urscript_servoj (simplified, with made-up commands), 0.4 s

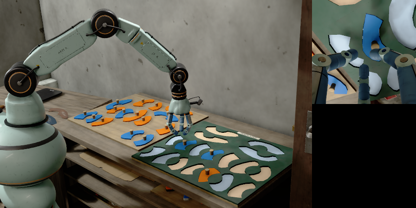R joints 37 51 80 5 44 106, 471 -355 71, 1 1 -100, -83 -56 -1, 23, tips 0 -20 146, 17 9 146, -17 10 146. Torso joints 313. Base. Camera -696 -1478 817, 63 69 -36, 72 -69 -6
servoj([0.6385, 0.8977, 1.4040, 0.0890, 0.7746, 1.8453])
rq_move(213)
set_thumb([0.000, -0.020, 0.146])
set_index([0.017, 0.009, 0.146])
set_middle([-0.017, 0.010, 0.146])
set_torso([0.313])
set_base([0.000, 0.000, 0.0000])

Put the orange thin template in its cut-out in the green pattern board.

servoj([0.4773, 0.7862, 1.5980, 0.0744, 0.6871, 1.9665])
rq_move(208)
set_thumb([0.000, -0.021, 0.147])
set_index([0.018, 0.010, 0.146])
set_middle([-0.018, 0.011, 0.147])
set_base([0.000, 0.000, 0.0001])
